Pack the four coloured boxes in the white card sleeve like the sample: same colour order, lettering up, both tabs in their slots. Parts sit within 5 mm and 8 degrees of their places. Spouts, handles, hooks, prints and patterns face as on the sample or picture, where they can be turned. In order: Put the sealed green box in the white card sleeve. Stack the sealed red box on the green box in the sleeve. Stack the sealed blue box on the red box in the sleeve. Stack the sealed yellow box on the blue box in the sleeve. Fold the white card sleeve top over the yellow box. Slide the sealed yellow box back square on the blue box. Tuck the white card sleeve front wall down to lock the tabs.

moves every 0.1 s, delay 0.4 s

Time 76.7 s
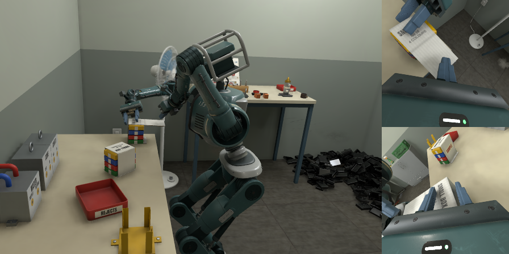C520 R436635624516537408406534497047e480613729 L471629636452573548571500571000e505543548

R500503500501501499500 L485529498e477524502
R498501501502504492500 L481523497e482520500
R497498501503506485500 L480516497e488515498
R498497501502505488500 L480507497e495506496
R500498500501502495500 L480499497e501499496
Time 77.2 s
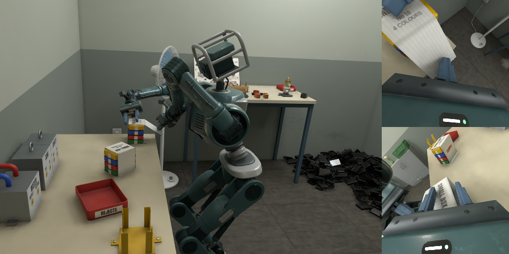C520 R436635624516537408406534497047e480613729 L468646636452573548571500571000e492554554

L482496498
L486496498
L492498499
L496499499
hold
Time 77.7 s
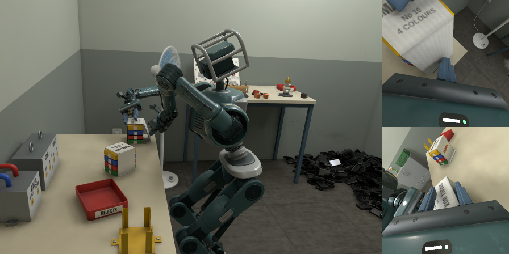C520 R435634624516537409412548504047e480612729 L458651634452573548571500571000e487560552

hold
hold
L499498500
R500501500 L498498500
R500504500 L499504500
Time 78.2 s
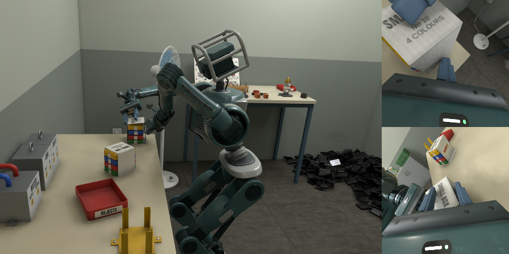C520 R435634624516537409412548504047e480612729 L455650633452573548571500571000e487559552

R500506500 L500510500
R500506500 L498507500
R501505501 L496501499
L495498499
R501505500 L494497499
R500506500 L494495499e505494502
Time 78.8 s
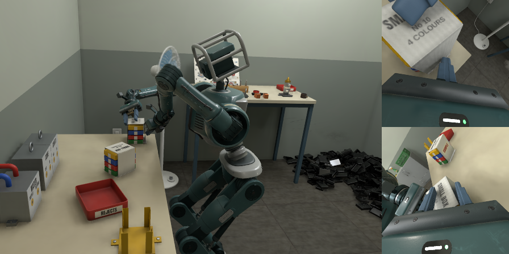C520 R435635624516537408412548504047e479612729 L454652633452573548571500571000e486561551

R500507500 L495495500
R500509500 L497496500
R500511500
R500512500 L500497500
R499511500 L502498501
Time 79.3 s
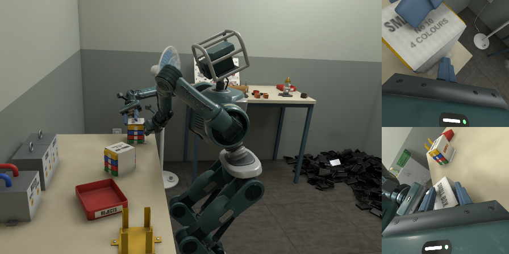C520 R435635624516536408413548504047e480613729 L453651633452573548571500571000e486560551

R498506500 L504499501
R498500500 L504501501
R497498500
R497496500 L501500500
hold
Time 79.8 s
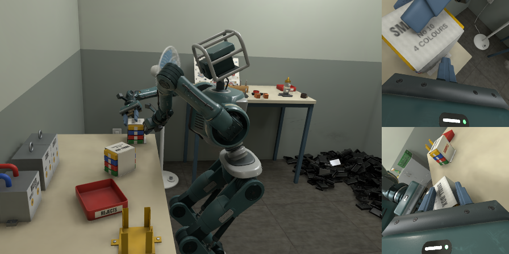C520 R435636624516535408413549503048e480613729 L453650633452573548571500571000e487559552

R500498500
hold
hold
R498498506 L504497496
R497496513 L508493492
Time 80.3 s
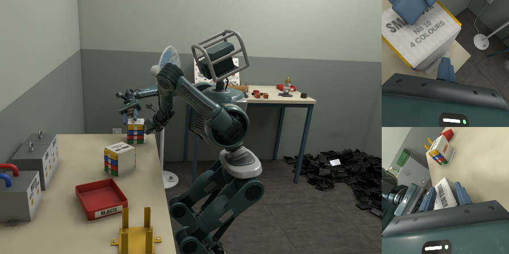C520 R434635624516537409412548504047e479613728 L454650633452573548570500571000e487559552

R495494525500500501500 L513485485e514484486
R495495534500499503500 L517478478500500500540e522476480
R495498539499498505500 L517472474500500500540e530472475
R497502538499497507500 L514470472500500500540e537471474
R503507527498494513500 L511470472500500500540e544471477
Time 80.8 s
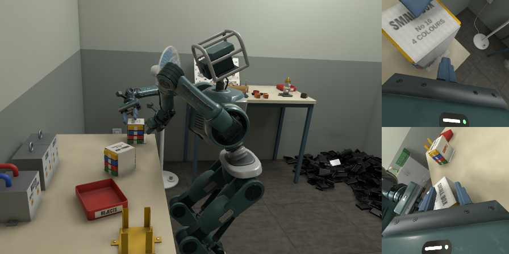C520 R434634627516537409412548504047e480612729 L456649632452573548571500571000e488558550

R509511514498491519489 L509472474500500500540e544476478
R513514504497491522500 L507479481500500499539e532485483
R514514500497491522500 L504487489e519492489
R511511499498493518500 L501495495e508497496
R507508499499495512500 L500499499
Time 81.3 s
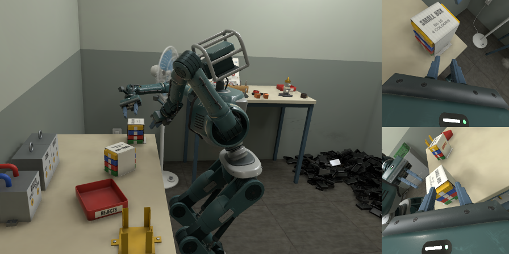C520 R432634645516537409407536499047e488611734 L464634618451573548571500571031e506544538

R504504500499497507500
hold
R500500500 L500500500
hold
hold
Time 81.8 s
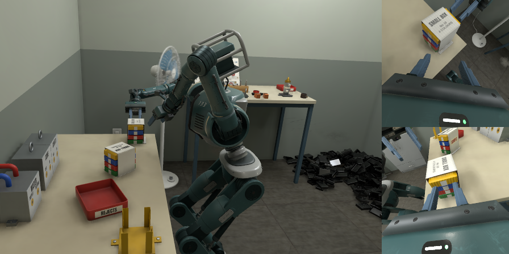C520 R437640646516537409401502484036e493611736 L467628613452573548571499571070e516539533

R501501496
R501502492
R501502491
R501502493
R501501495
R501500496
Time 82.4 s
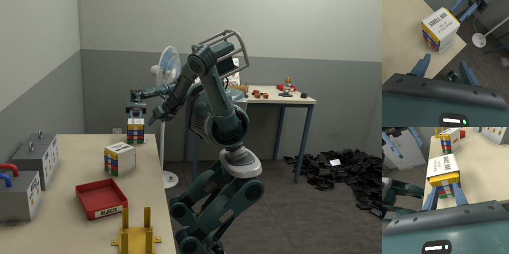C520 R438640645516537408401500483036e493611736 L467628613452573548571500571070e516539533

hold
R500500499
hold
hold
R499499505
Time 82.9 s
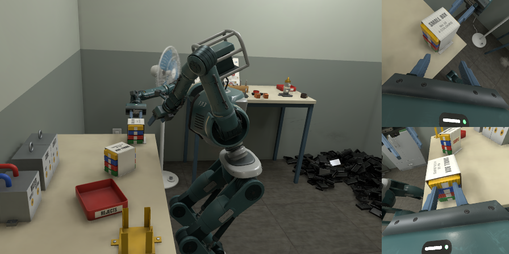C520 R439641642516537409401500483036e492612736 L467628613452573548571500571070e516539533

R498495512
R497486519
R495476522500500500540
R494470523501500500540
R495470522500499500540
R496477516500500500532
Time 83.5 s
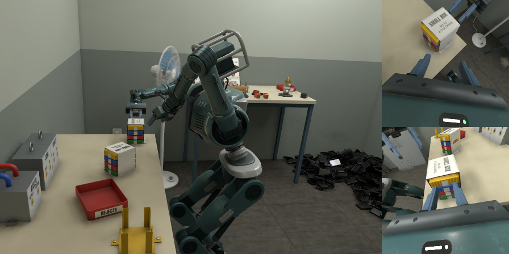C520 R438639645516537408401500483036e492611736 L467628613452573548571500571070e516539533

R498485510
R499493505
hold
hold
hold
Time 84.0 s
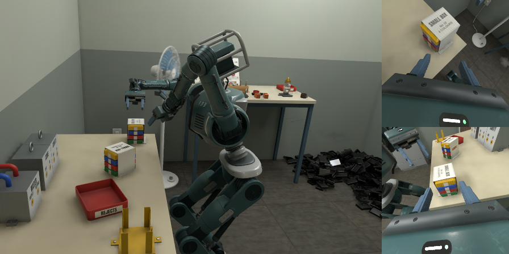C520 R435626655516538409401500483071e495609737 L467628613452573548571500571070e516539533

hold
hold
hold
hold
hold
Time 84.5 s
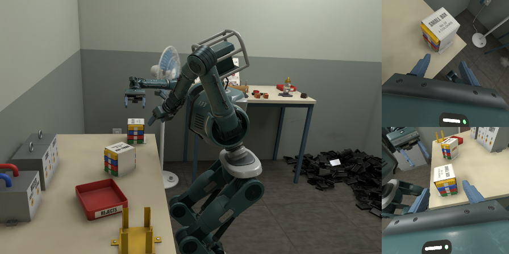C520 R435624656516538409401500483080e495609737 L467628613452573548571500571070e516539533

hold
hold
hold
hold
hold
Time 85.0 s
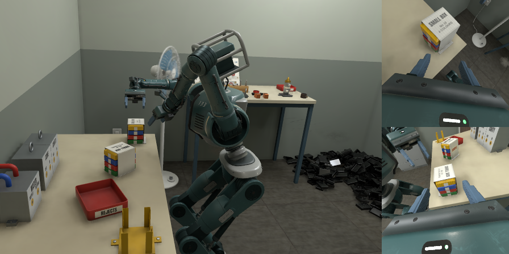C520 R435625656516537409401500483080e495609737 L467628613452573548571500571070e516539533

done
